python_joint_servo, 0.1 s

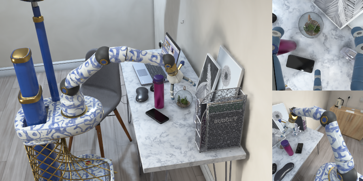R joints 35 43 31 67 6 59 61, 684 -82 198, 35 35 -87, 28 -92 -27, 142, tips 0 -82 146, 71 41 147, -71 41 147. Torso joints 422. Camera 267 -1671 1180, 9 85 -52, 99 -14 -6
arm.servo_j([0.603, 0.742, 0.534, 1.173, 0.107, 1.023, 1.057])
arm.gripper.move(0.142)
arm.move_thumb(0.000, -0.082, 0.146)
arm.move_index(0.071, 0.041, 0.147)
arm.move_middle(-0.071, 0.041, 0.147)
torso.move(0.422)

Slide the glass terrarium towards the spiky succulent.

arm.servo_j([0.622, 0.727, 0.533, 1.195, 0.118, 1.009, 1.056])
